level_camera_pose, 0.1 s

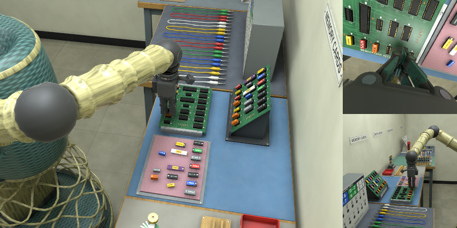R -10 856 909, 1 100 0, -18 0 -98, 0. Camera 911, 0 69 72, 100 0 0
R497714477501600500482500402000

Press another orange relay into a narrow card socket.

R497717477500600500482500402000
